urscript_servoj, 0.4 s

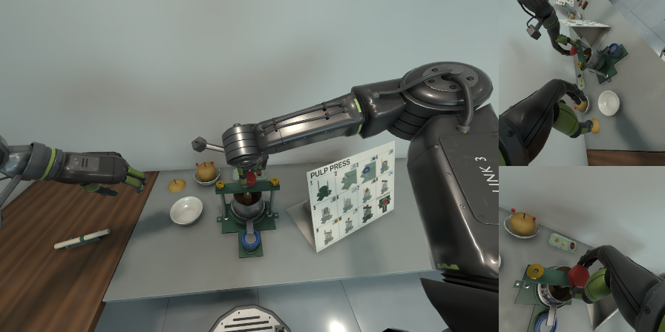R joints 113 17 -108 111 72 -85 114, 461 -29 244, 0 1 -100, 95 -32 0, 44, tips 17 17 125, 24 76 125, 7 76 125, -10 43 55, -22 42 51. L joints 102 85 -86 123 108 -62 -44, 399 285 292, 33 9 -94, -26 97 0, 42, tips 16 -18 124, 24 -75 125, 7 -75 125, -10 -40 66, -22 -39 60. Torso joints 449. Base. Camera 105 -3 623, 73 -6 -68, -8 -100 0
servoj([1.9745, 0.2961, -1.8883, 1.9428, 1.2572, -1.4887, 1.9923]) # right
rq_move(137) # right
set_thumb([0.017, 0.017, 0.125]) # right
set_index([0.024, 0.076, 0.125]) # right
set_middle([0.007, 0.076, 0.125]) # right
set_ring([-0.010, 0.043, 0.055]) # right
set_little([-0.022, 0.042, 0.051]) # right
servoj([1.7746, 1.4865, -1.5084, 2.1492, 1.8845, -1.0816, -0.7727]) # left
rq_move(143) # left
set_thumb([0.016, -0.018, 0.124]) # left
set_index([0.024, -0.075, 0.125]) # left
set_middle([0.007, -0.075, 0.125]) # left
set_ring([-0.010, -0.040, 0.066]) # left
set_little([-0.022, -0.039, 0.060]) # left
set_torso([0.449])
set_base([0.000, 0.000, 0.0000])

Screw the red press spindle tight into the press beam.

servoj([1.9538, 0.0341, -1.9289, 1.5320, 1.6726, -1.8368, 2.6284]) # right
rq_move(177) # right
set_thumb([0.015, 0.034, 0.121]) # right
set_index([0.023, 0.066, 0.124]) # right
set_middle([0.006, 0.066, 0.123]) # right
set_ring([-0.010, 0.044, 0.055]) # right
servoj([1.7755, 1.4839, -1.5078, 2.1515, 1.8824, -1.0817, -0.7674]) # left
set_thumb([0.016, -0.017, 0.124]) # left
set_middle([0.006, -0.076, 0.125]) # left
set_ring([-0.010, -0.040, 0.065]) # left
set_little([-0.021, -0.039, 0.060]) # left
set_base([0.000, 0.000, 0.0002])
